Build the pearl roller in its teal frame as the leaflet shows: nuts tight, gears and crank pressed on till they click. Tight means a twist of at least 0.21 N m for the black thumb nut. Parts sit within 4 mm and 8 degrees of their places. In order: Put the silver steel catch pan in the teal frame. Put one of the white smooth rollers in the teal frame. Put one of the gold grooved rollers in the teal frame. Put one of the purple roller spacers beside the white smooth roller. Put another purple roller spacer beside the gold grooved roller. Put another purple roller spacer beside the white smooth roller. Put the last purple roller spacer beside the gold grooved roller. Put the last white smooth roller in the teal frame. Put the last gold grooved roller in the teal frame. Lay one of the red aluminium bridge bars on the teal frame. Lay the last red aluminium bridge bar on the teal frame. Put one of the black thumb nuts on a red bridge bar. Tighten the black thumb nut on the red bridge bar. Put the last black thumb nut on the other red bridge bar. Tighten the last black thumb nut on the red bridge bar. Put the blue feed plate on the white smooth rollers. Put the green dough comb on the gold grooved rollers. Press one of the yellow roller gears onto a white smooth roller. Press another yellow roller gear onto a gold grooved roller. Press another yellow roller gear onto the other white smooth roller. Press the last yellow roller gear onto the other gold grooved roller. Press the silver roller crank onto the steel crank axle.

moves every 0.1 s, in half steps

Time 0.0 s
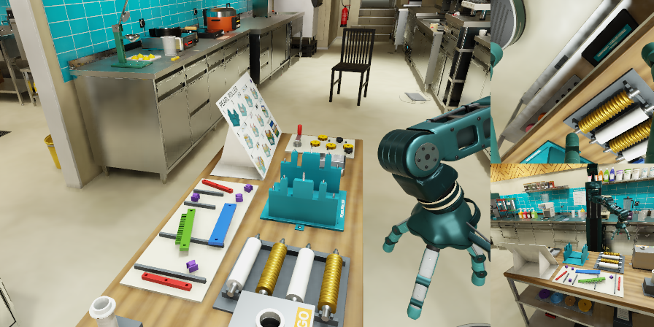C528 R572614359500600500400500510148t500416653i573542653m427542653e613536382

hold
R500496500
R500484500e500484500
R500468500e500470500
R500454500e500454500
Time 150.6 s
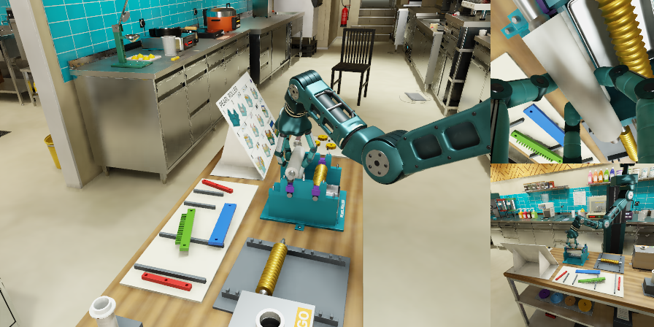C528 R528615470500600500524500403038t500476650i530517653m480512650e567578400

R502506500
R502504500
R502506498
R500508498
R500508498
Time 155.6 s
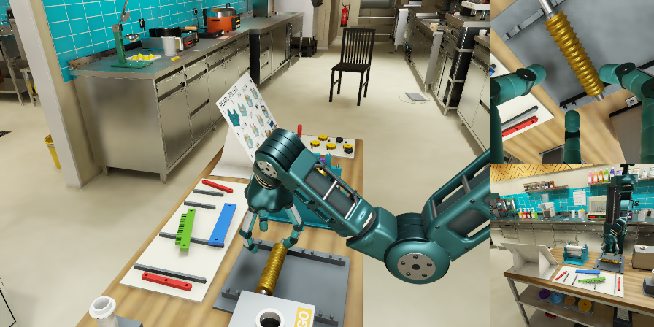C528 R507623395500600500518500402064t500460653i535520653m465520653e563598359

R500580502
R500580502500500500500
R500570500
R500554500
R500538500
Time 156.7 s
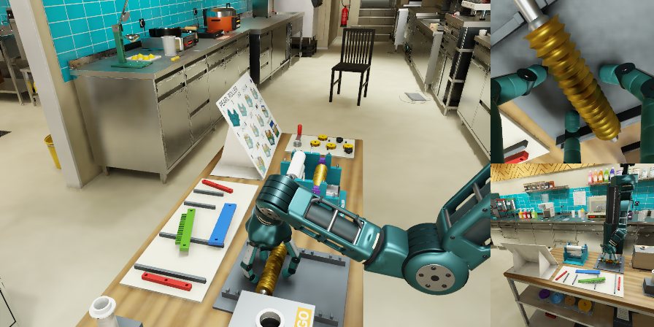C528 R507643396500600500518500402063t500461653i535520653m466520653e570602356

Rt500513500i489494500m511494500
Rt500508500m507496500
Rt500501498i495497497m503498498
Rt500506496i488493494m509495495
Rt500512494i481489491m516491492
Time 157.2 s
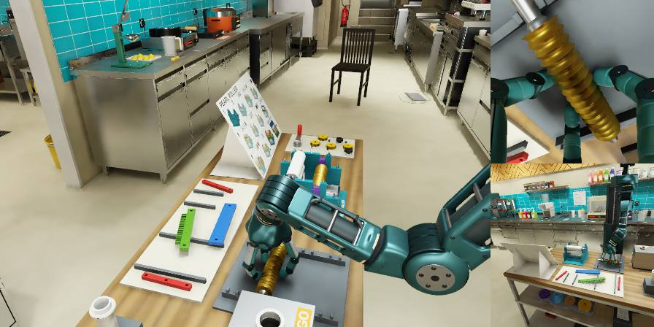C528 R507643396500600500518500402044t500471651i529517652m476514651e570602356

hold
Rt500513496i479488491m515491493
Rt500510497
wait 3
Rm512493495
hold
R500494500
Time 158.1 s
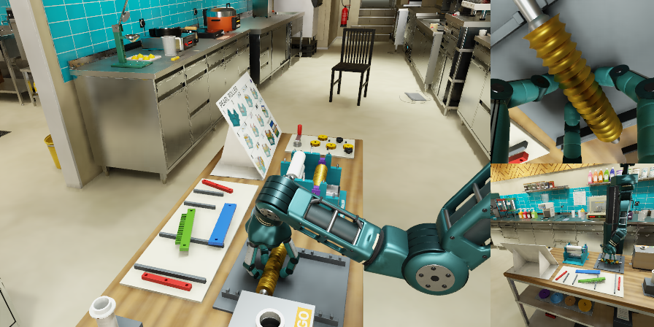C528 R507643396500600500518500402037t500476650i530517653m480512650e570602356

hold
hold
hold
R502472500
R500446504
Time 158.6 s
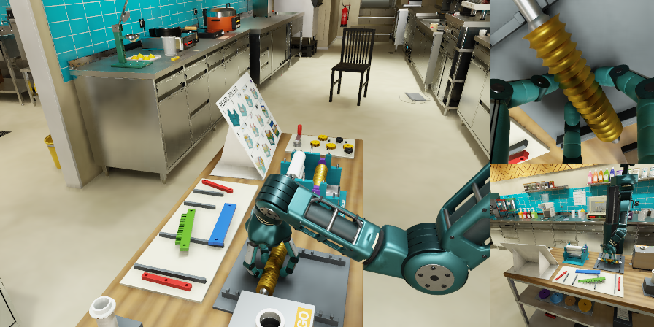C528 R507641396500600500518500402037t500477650i530517653m480511650e570601356

R494424524498502506500
R491412548496502514500
R489406572494500518500
R492406588496500518500
R500410596498502518500
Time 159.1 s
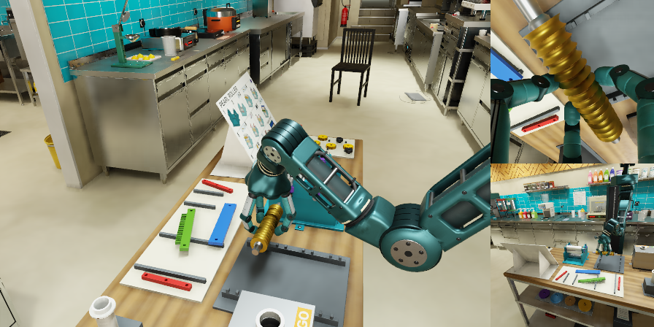C528 R504620409488599497518499402037t500477650i530517653m481511650e564596366

R508410596500502516500
R520412594502500514500
R530414593504500514500
R542420593504500512500
R552422591506500512500
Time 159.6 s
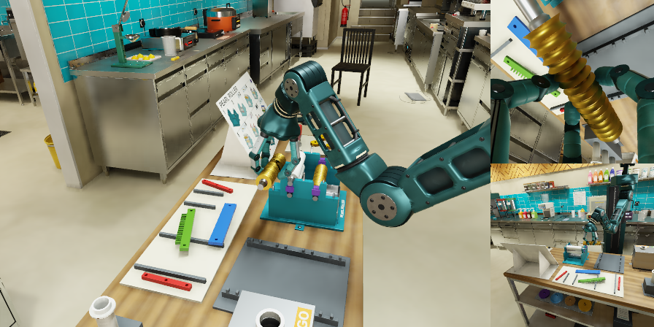C528 R508600432476597499517503401037t500477650i530517653m481511650e562587384

R564426587506500510500
R574430583508498508500
R584436576508498506500
R589442570510498504500
R589450560510496502500
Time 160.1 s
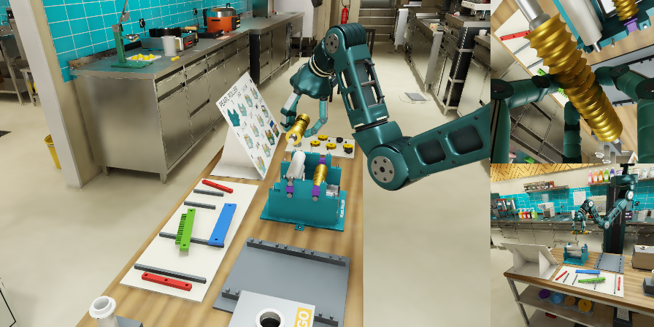C528 R529581456469595505518511402036t500477650i530517653m481511650e571580400

R583460548508496502500
R569470535506498502500
R552476523506500500500
R528484511504500500500
hold
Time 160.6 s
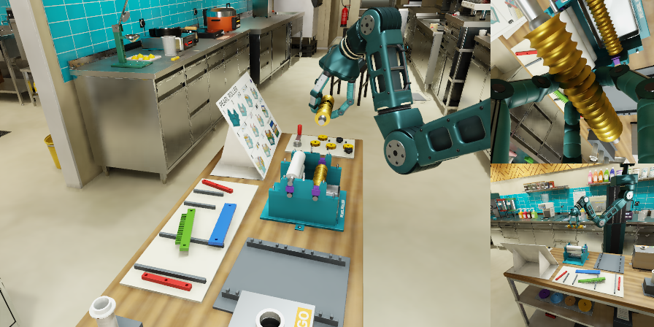C528 R545574465467594510520517403036t500477650i530517653m481511650e580577407

hold
R500498498
hold
hold
R502498498
R502500498
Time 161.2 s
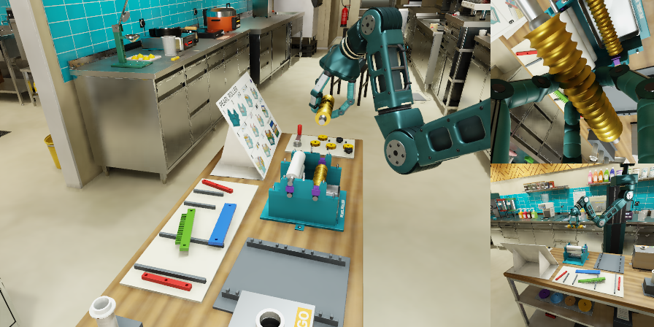C528 R545574465467594510520517403036t500477650i530517653m481511650e580577407

hold
hold
hold
R502500498
R502508498e500510502
R500522498e500524502
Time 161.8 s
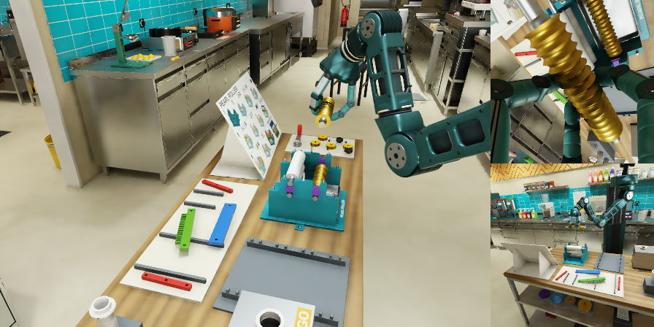C528 R545576465467594510520517403036t500477650i530517653m481511650e580579406

R500536498e500536502
R500546500e500544498
R502550500e502548498
R502544498e500544500
R502538498e500540502
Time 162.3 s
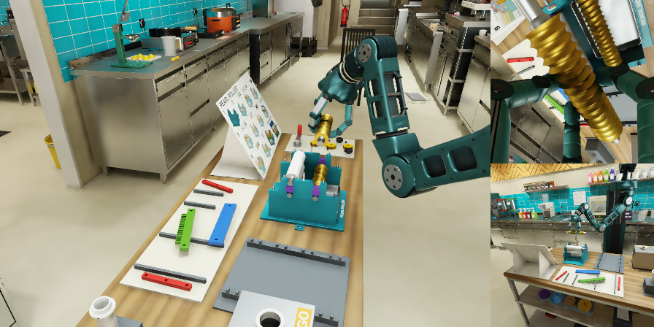C528 R545589465467594510520517403036t500477650i530517653m481511650e581590406

R500536498e500538502
R500538498e500540502
R500540498e500540502
R502538500e500540502
R502536500e500538504
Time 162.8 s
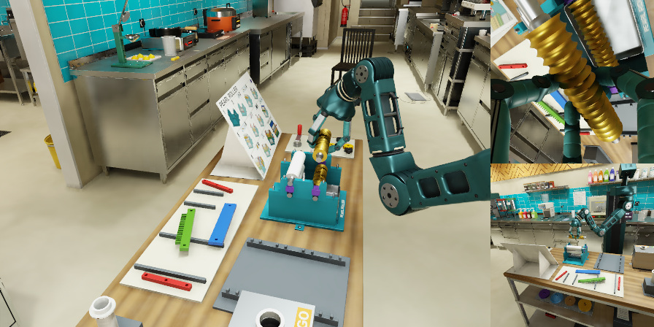C528 R545600465467594510520517403036t500477650i530517653m481511650e580601406

R502538498e500540502
R500538498e500540502
R500538498e500540502
R500532498e498536506
R502520498e498526508
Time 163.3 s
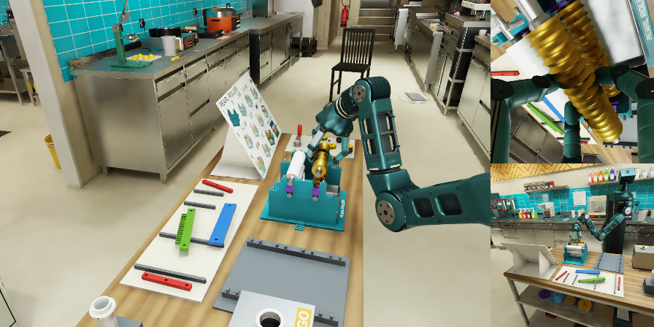C528 R545610464467594510520517403036t500477650i530517653m481511650e580612406

hold
hold
hold
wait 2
R500498500
R498500500502498500500
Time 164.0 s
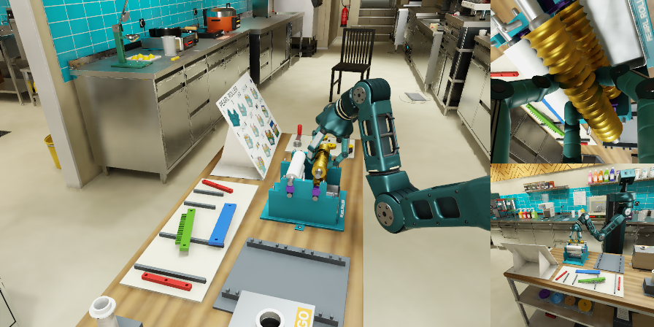C528 R545610465467594510520517403036t500477650i530517653m481511650e580614407

R496502500
R498506500
R500508500
R502508500
R502508498
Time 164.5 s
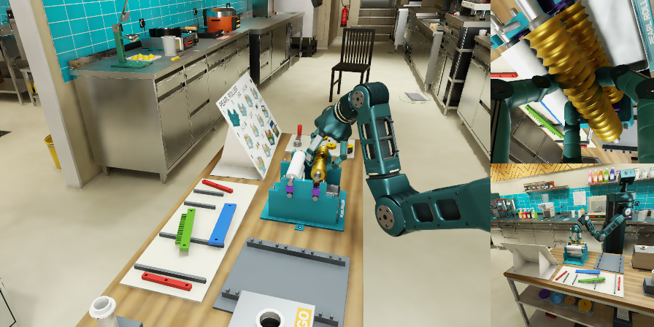C528 R544613465467594510521518404036t500477650i530517653m481511650e580615405

R502508498
R500508498
R500506498
R500506498500500498500
R502506500
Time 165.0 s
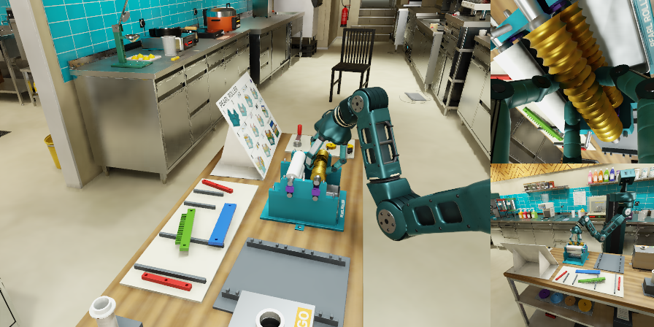C528 R544615465468594510521518404036t500477650i530517653m481511650e581617404

R502508500
R502510500
R500510498
R500508498
R500504498
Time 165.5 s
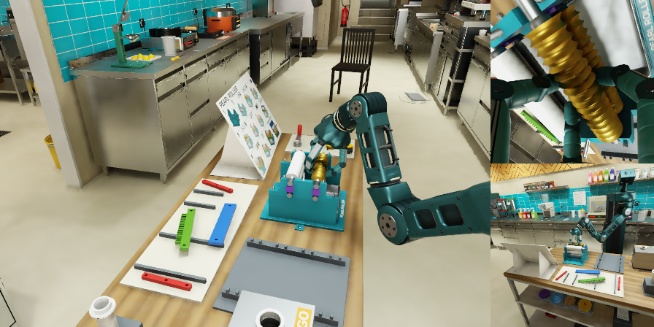C528 R544618465468594510521518404036t500478650i530517653m481511650e581618403

hold
hold
hold
R500498500
hold
hold
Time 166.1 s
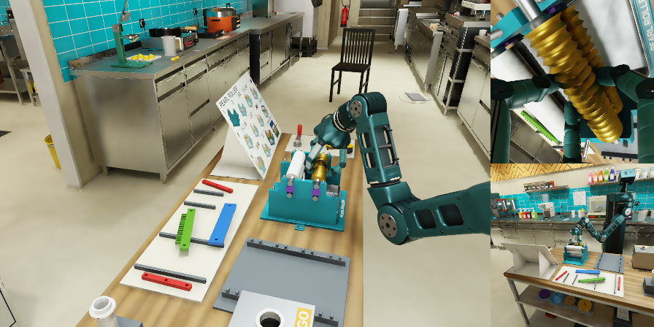C528 R544618465468594510521517404036t500478650i530517653m481511650e581618403

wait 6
Rt500504498i481489492m507496496
Rt500495501i491495497m497502500
Rt500486502i500500499m488507502
Rt500484503i503502500m486508503
Rt500486502m486508503
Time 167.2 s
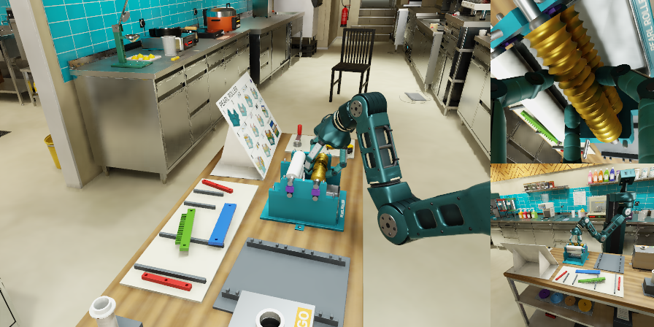C528 R545618465468594510521518404051t500467652i532518653m473516651e581618403

Rt500494501i503502500m493504502
Rt500499500i501501500m498501500
hold
R504494498i499500500
R508482498
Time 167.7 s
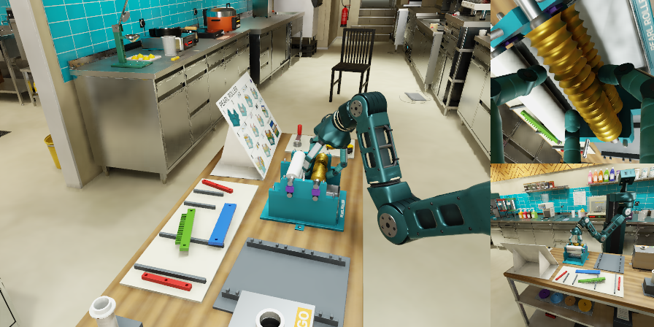C528 R545618465468594510521518404061t500461653i534520653m467519652e581618403

R506468498
R504460498
R500468500
R500484500
hold
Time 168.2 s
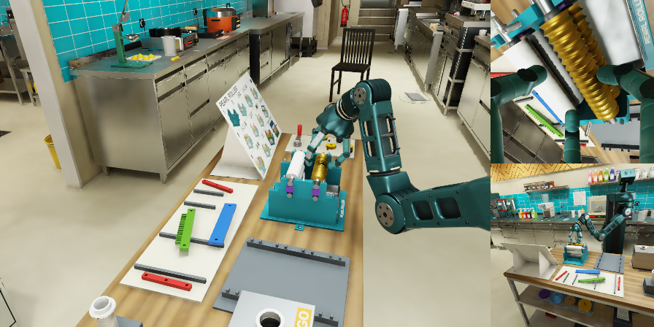C528 R546610464468594510521518404060t500461653i533519653m467519652e580614406

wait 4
R498502500
hold
hold
hold
R484480494498496498500t500504500i496498500m503498500
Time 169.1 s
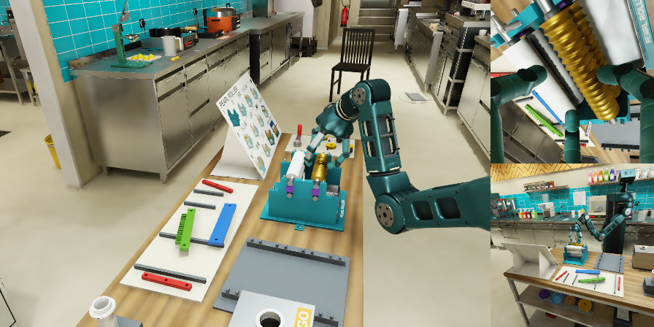C528 R545611464468594510521518404060t500461653i533519653m467519652e580614406

R466462485496492494500t500510500i491495500m508496500
R439456471496488490500t500502499i497498499m503499499
R417462458494486488500t500507498i491495497m509495498
R397474444494486488500t500503500i497498500m502499500
R391486434494486490500t500503501m502499501
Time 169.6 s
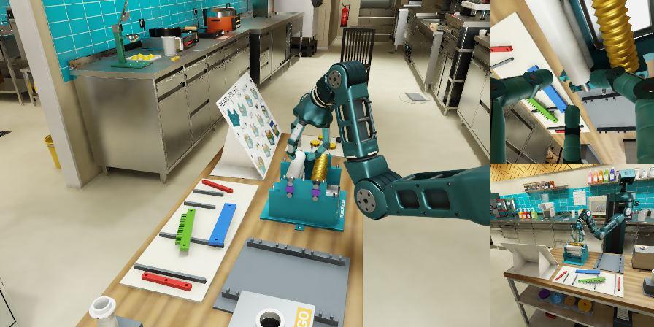C528 R529602456475597503531511406042t500470651i525514651m475515651e566604407

R389500428494486490500t500502501m501499501
R391506426494486492500t500504499i494497498m506496499
R394514422496486492500t500502500i499500500m501499500
R398518420496486492500t500504499i495497499m504498499
R400522416496486494500t500499501i502501501m498501501
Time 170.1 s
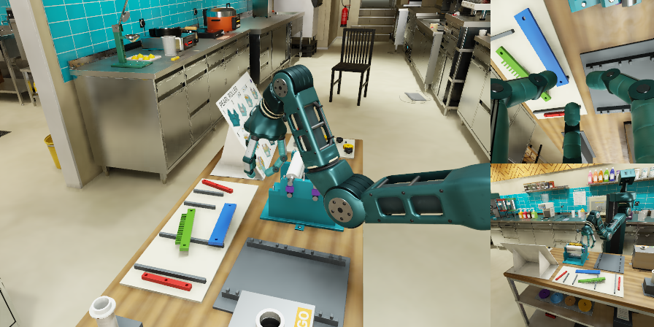C528 R501604436484599496544503410036t500473652i522513652m477513652e547600395

R402526414498486494500
R406528414498486494500
R408530412498488494500
R410532410498488496500
R412534408500486496500
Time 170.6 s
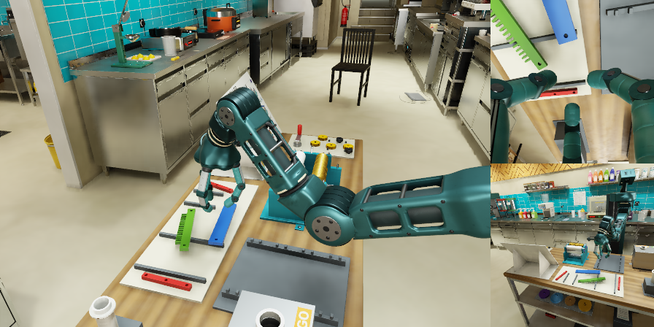C528 R476612413490599492554498416038t500472653i523514652m476514652e535598380

R416538408500486496500
R420544410500486496500
R428550417502486496500
R441552431502488496500
R457550451500490496500
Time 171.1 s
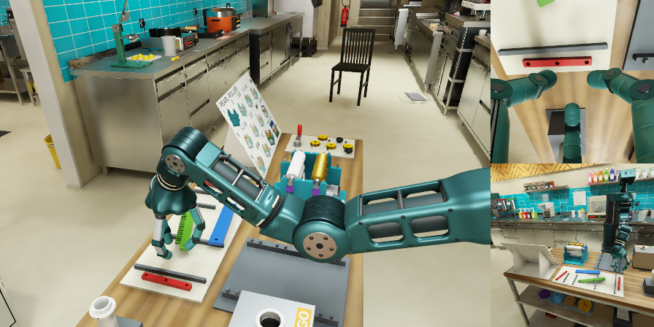C528 R456624391497600491564495423038t500472653i523514652m476514652e527593366

R473544469500492498500
R488528486
R496510496500498500500
R500500502
hold
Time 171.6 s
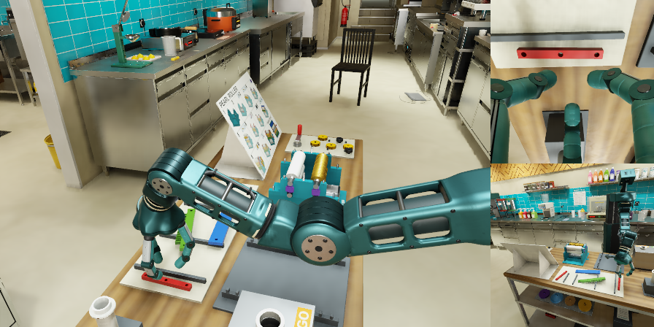C528 R453630387499600491567494426038t500472653i523514652m476514652e526592364

hold
hold
R500518502500500502500
R500536502500502502500
R500548502
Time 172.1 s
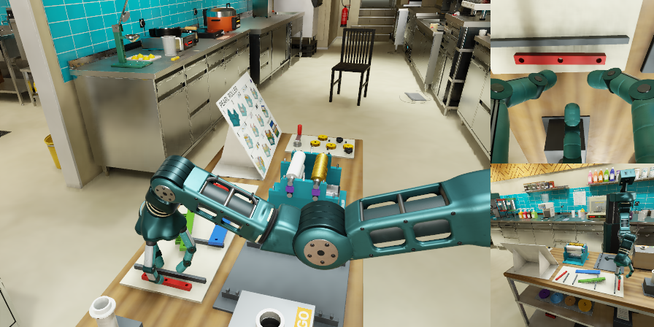C528 R453635387498600491567495426038t500472653i523514652m476514652e527594364

R498546500
R500540500502500502500
R500528500
hold
R500504500
